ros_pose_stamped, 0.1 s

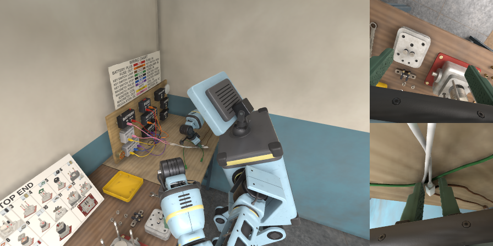R 315 -347 20, -43 -38 -82, 67 -74 0, 23. L 340 336 229, 0 0 -100, -1 100 0, 110. Base. Camera 229 747 870, 15 -84 -52, -98 -20 4
right_pose: {position: {x: 0.3147, y: -0.3472, z: 0.0198}, orientation: {x: 0.891, y: 0.342, z: -0.280, w: 0.106}}
right_gripper: {position: 0.0231}
left_pose: {position: {x: 0.3399, y: 0.3356, z: 0.2288}, orientation: {x: -0.004, y: 1.000, z: 0.001, w: 0.000}}
left_gripper: {position: 0.1100}
base: {forward: 0.0000, left: 0.0000, turn_left: 0.000}

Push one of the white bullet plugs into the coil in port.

right_pose: {position: {x: 0.3146, y: -0.3474, z: 0.0197}, orientation: {x: 0.891, y: 0.342, z: -0.280, w: 0.106}}
left_pose: {position: {x: 0.3398, y: 0.3355, z: 0.2288}, orientation: {x: -0.004, y: 1.000, z: 0.002, w: 0.000}}
base: {forward: 0.0000, left: 0.0003, turn_left: 0.000}
